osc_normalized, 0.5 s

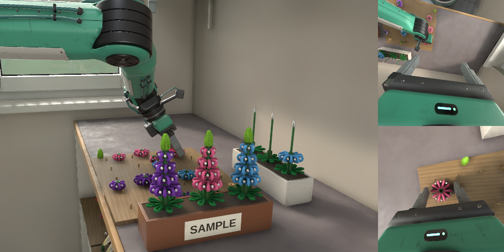R 681 -55 32, 51 -2 -86, -3 -100 1, 65. L 626 62 431, 0 0 -100, 0 100 0, 110. Base. Camera 315 -996 358, 38 89 -25, 92 -39 2

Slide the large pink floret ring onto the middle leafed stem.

[0.000, 0.000, 0.000, -0.003, -0.004, 0.000, 0.17, 0.000, 0.000, 0.000, 0.000, 0.000, 0.000, -1.00, 0.000, 0.000, 0.000]
